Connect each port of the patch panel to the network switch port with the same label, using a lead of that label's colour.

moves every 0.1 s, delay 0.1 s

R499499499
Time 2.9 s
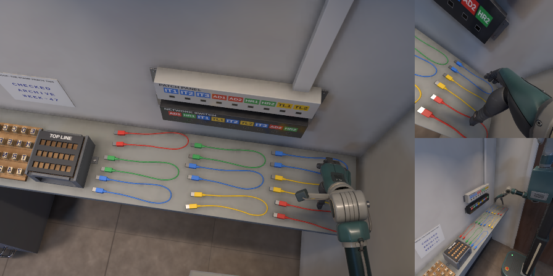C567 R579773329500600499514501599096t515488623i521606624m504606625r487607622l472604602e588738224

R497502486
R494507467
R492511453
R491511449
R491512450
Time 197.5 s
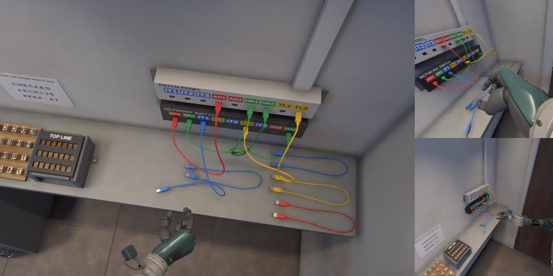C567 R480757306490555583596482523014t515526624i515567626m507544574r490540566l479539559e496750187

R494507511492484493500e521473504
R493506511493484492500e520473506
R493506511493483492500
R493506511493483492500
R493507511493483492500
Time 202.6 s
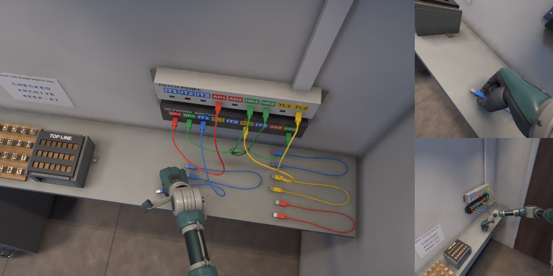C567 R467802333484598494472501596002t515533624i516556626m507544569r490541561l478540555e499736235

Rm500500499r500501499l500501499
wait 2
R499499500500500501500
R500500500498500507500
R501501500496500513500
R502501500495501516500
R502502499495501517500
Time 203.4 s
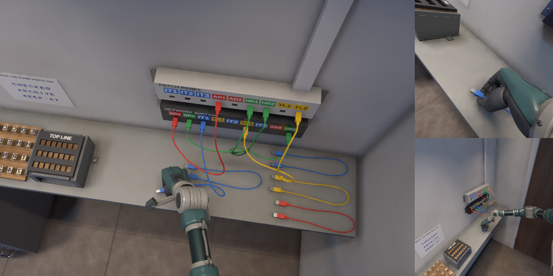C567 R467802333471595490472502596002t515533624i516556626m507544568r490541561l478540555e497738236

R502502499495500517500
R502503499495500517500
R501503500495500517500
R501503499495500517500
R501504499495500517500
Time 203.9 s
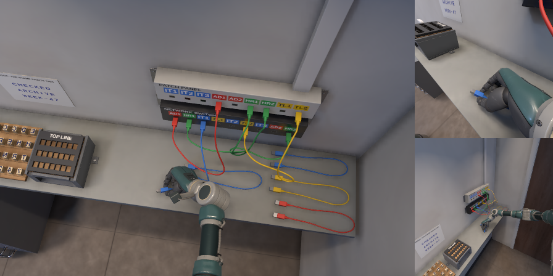C567 R468802334442580482473501596002t516533624i516556626m507544568r490541561l478540555e490742243

R500504499495500516500
R499503498497500509500
R498502498499500503500
hold
hold
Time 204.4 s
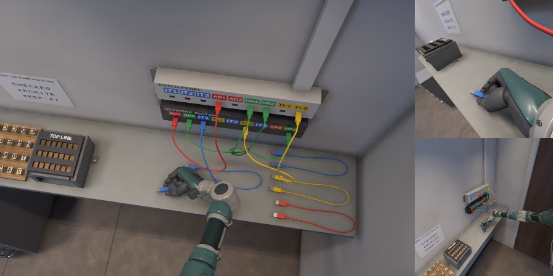C567 R468802334428567479473501596002t516533624i516556626m507544568r490541561l478540555e483742250

Rt499506498i501495498
R498499496t499510497i501491497m500500498r500501498l500500499
R498491487498502500500m500500497r500501497l500501498
R497481476496504502500m500500497e531502459
R497474462494506504500t501508498i502492497m500500497r500501498l501501498e538497447
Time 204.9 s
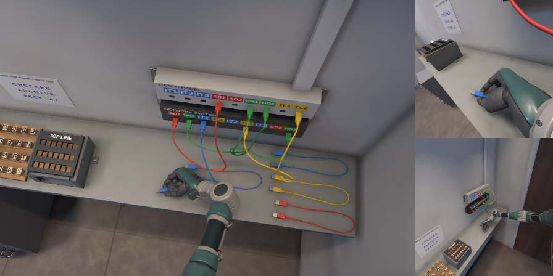C567 R468800331428566479474503597001t515534624i516556626m507544566r490542559l478541553e490743241

R496472455492508506500i501491497m500501498e536492444
R496468462489510508500t502510497i502490496m500501498r499501498e530486453
R496464475488511510500l500500499e523482468
R498462487488511510500
R501462494487511510500
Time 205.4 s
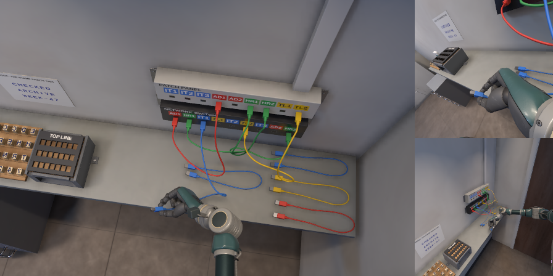C567 R466783313417552482490518598002t515534624i517556625m507545563r490543556l478542551e506735218

R502461497487511510500t501510497i501490497
R501460498488512509500
R501460497488512509500
R501461497488512510500
R501462497487512510500
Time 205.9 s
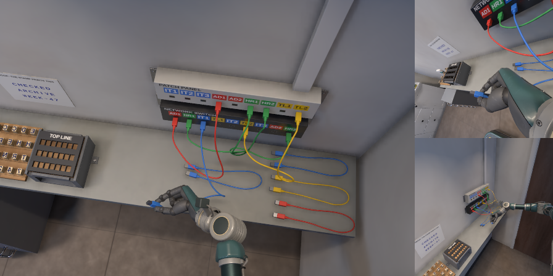C567 R467762312406534491506540591002t515534624i516556626m507545563r489543556l478542551e512724211

R500462497487511509500
R500461497488511509500
R501461497488512510500
R501462498487512510500
R501464499487511509500
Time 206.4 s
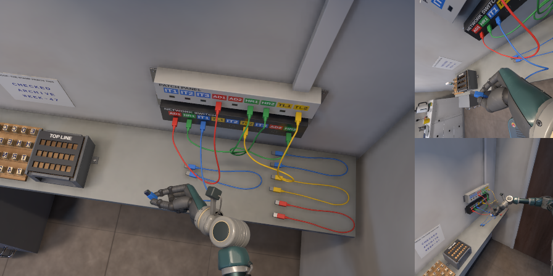C567 R468741312402516507516562577002t514534624i516556626m507545563r489543556l478542551e516713206

R500468502488511509500
R501472506488512510500
R501477510488512510500
R502481513487511509500
R502485516487511509500e499500513
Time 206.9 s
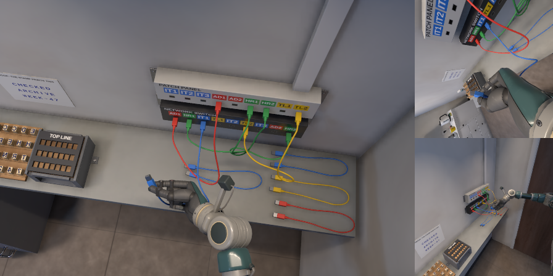C567 R469726316403504526518580557002t514534624i516556626m507545563r489543556l478542551e516709206

R502489520488512509500
R502492522488512509500
R503495524487512510500t503510497
R503496527487512509500
R503498529488512509500
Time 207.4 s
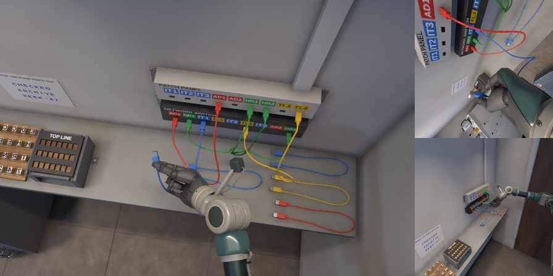C567 R472721329411496546513594532002t515534624i516556626m507545563r489543556l478542551e514711217

R503499532488512509500
R503500534488512509500
R503500536488511508500
R503501538490510507500
R503503538491509507500
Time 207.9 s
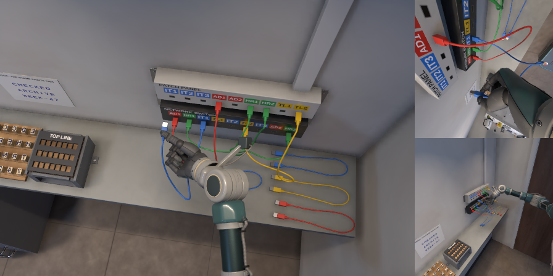C567 R475721348423496564502600509002t515534624i516556626m507545563r489543556l478542551e508714235

R502503535492508506500
R501502521495505503500
hold
hold
hold
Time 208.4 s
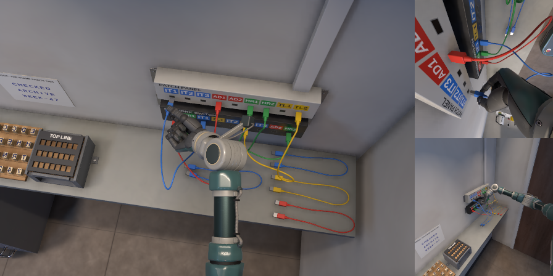C567 R476723361430497571495600499002t515534624i516556626m507545563r489543556l478542551e503713244

hold
hold
R498499500
hold
R498499499
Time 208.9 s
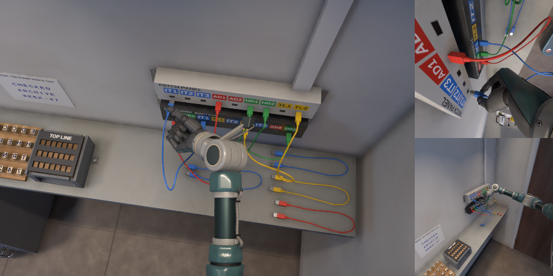C567 R477723361430497571495600500002t515534624i516556626m507545563r489543556l478542551e503713244

hold
hold
hold
hold
R501499503497497498500
R502499506495495497500
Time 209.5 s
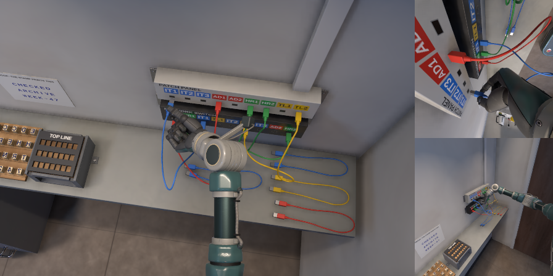C567 R477723361430498571496600499002t515534624i516556626m507545563r489543556l478542551e502713246

R500499506496496498500
R498500503
R497499501t501509497i502489496
R495499501500500500500
R493499501
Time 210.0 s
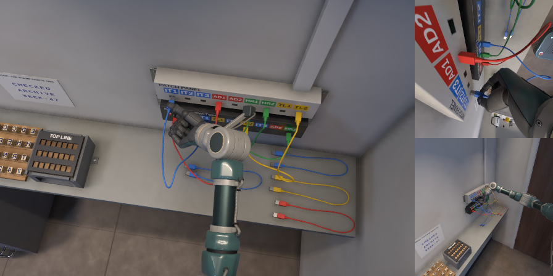C567 R477723363426503568498600494001t515534624i516556626m507545563r489543556l478542551e499711251

R494499501
R497499500
R501499499
R503499498
R503499499
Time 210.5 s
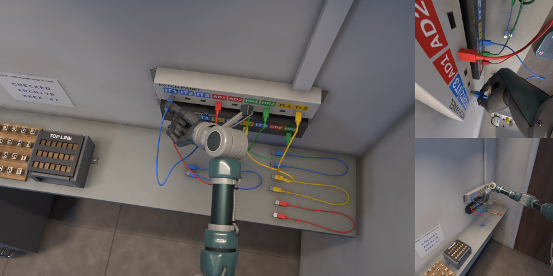C567 R476723364426503567498600494002t515534624i516556626m507545563r489543556l478542551e499711251

R500499500
R496498501
hold
R498499501
R499499501
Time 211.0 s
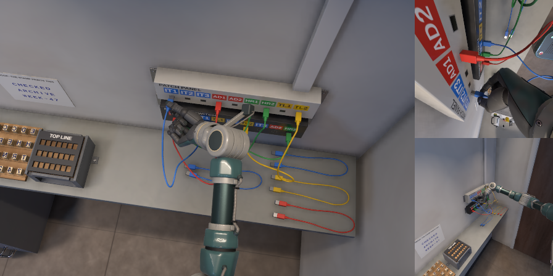C567 R476723364426503567498600494002t515534624i516556626m507545563r489543556l478542551e499711252

Re499497502
hold
Rt504510498
hold
hold
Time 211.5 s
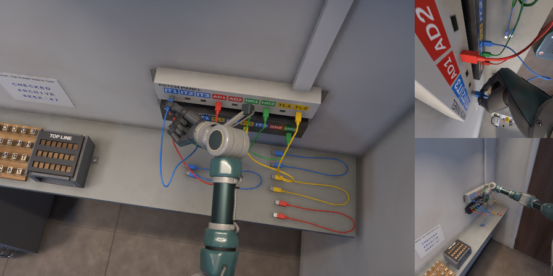C567 R476723364426503567498600494001t515534624i516556626m507545563r489543556l478542551e499710252

R498499499499508500500t503511497i502487496
R498499498499516500500t504516495i503483493
R497498496499520500500i503482493
R496498497499520500500t504517494i503481492
R495498497498520500500
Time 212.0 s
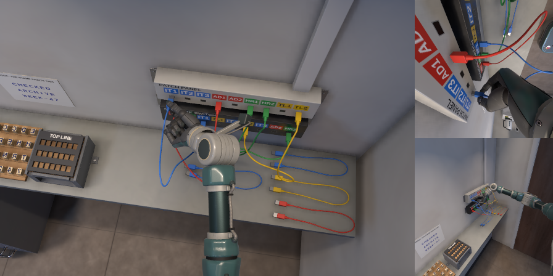C567 R476723364443504582497600493001t515534624i516556626m507545563r489543556l478542551e504710244

R494498498499518499500t502517494
R489495500500511499500e495515503
R492496500500507499500e483540511
R499499499500506500500e474552514
R500497499500506500500e468549516
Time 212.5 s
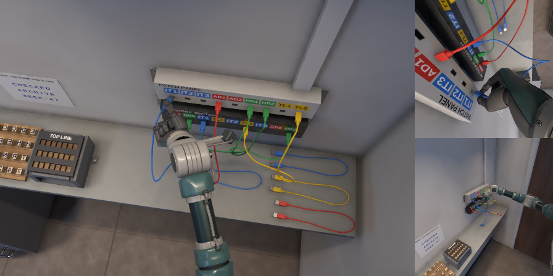C567 R474722364463506593497600492001t515534624i516556626m507545563r489543556l478542551e499723246

R502500499500506500500e463545518
R503502498500506501500e467535515
R503502498499506501500e475522510
R502500499499506500500e482513508
R499500501e486508507
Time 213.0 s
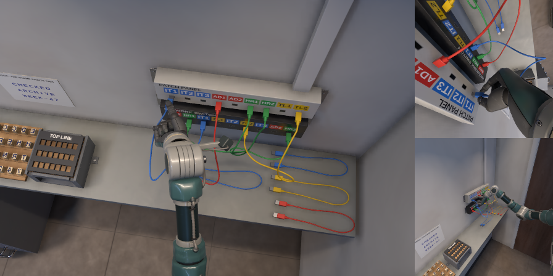C567 R476723364473507596495599491001t514535624i516556626m507545563r489543556l478542551e485738252

R498500503e489505507
R499499504e491502507
R499499505e492501507
hold
hold
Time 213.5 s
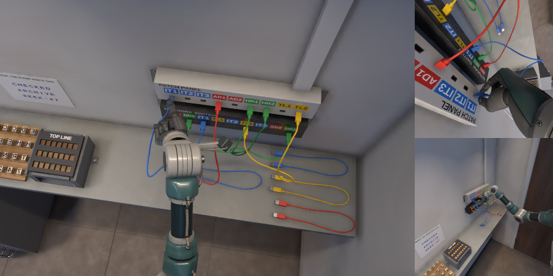C567 R476723365475507596495599491000t513535624i516556626m507545563r489543556l478542551e481740255

hold
hold
R499500504499500500500t505524491i505474488
R500500505498501500500t505526490i505473487
R500500506
R500500508t506526489i506472486
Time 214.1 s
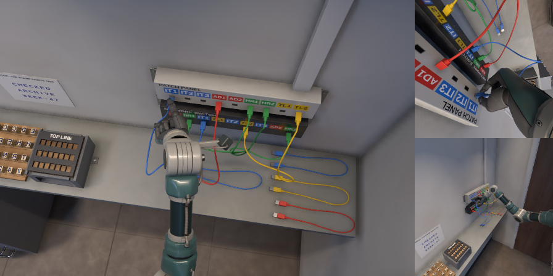C567 R477723366475509596494599489000t512535624i516556626m507545563r489543556l478542551e480739256

R500500509
R500501510
R500501512
R499501512t506525490
R499501512
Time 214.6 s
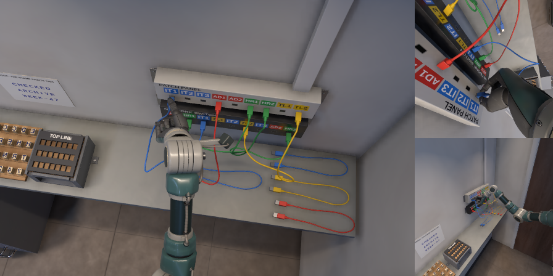C567 R477723366475509596494599489000t511536623i516556626m507545563r489543556l478542551e480738257

hold
hold
hold
hold
R498500503t507522491i505474488
R498500499t505511496i502487494m500499504r500499504l500500502e497503500
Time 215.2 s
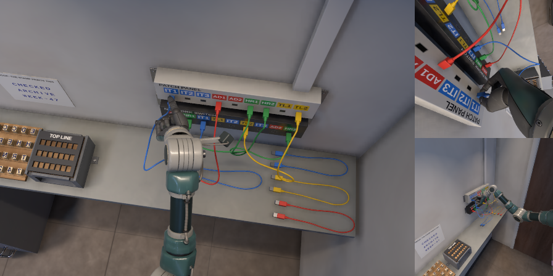C567 R477723367476509597494599489000t511536623i516556626m507545563r489543556l478542551e480738257

Rt504498500i500503499m500497507r501497508l501497505e496503501
R498499499t504494501i499508500m500499506r500498505l501498505
R499499492t504494501i499509500r500499503l500499503e497505498
R500499482500499499500t503495501i499507500m500500502r500500504l500500502e493512495
R499497469502496497500t500498500i499502500m499500502l500500502e496518488
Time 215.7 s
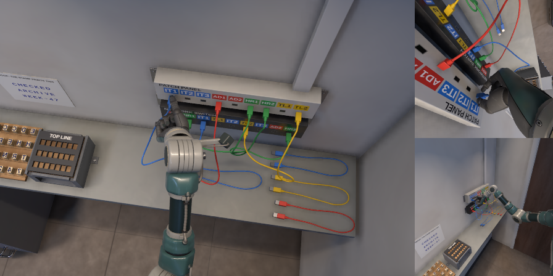C567 R477723364475509596495599489010t516529624i515564625m507543570r490540563l478539557e477741257

R499495458503494493500m499500502r500500503
R498494450505491490500t499501500i500499500m500500502l500500502
R496494447506489488500m500500502
R496498451506487486500
R497502458506487486500m500501502
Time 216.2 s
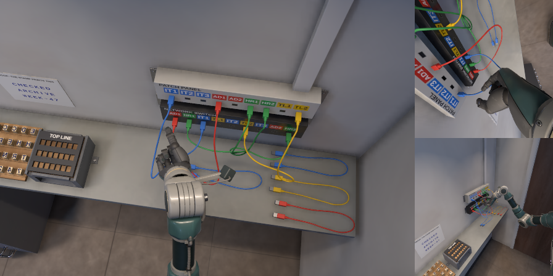C567 R477721339461507592514599499009t515529624i515564625m506543573r490540566l478539559e483751240

R499508466506487486500m500501501l501500500
R501512472506487486500
R503516477506487486500
R505518480506487486500
R505520482506488486500
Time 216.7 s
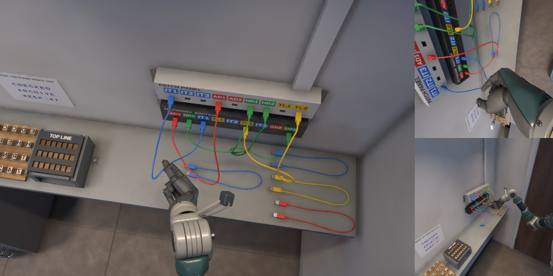C567 R477728325442509581537592515010t515529624i515564625m506544574r490540566l479539559e488756221

R505520484506488486500
R505521486506488486500
R506522487506488486500
R506523489506488486500
R506523491506488486500
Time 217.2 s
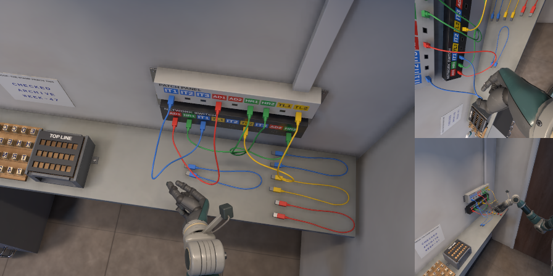C567 R481740317429517568553577535010t515529624i515564625m506544574r490540566l479539559e489759207

R505524493506487487500
R505525495506488486500
R505526498506488486500
R505527500506488486500
R506529502506488486500
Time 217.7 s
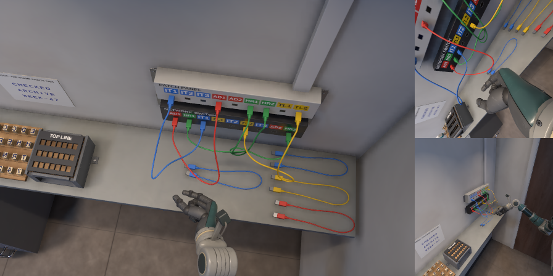C567 R484754315421529553559558556010t515529624i515564625m506544574r490540566l479539559e488760201

R506530504506488486500
R506530506506488486500
R506529506506488486500
R505530506506488486500
R505530507506488486500
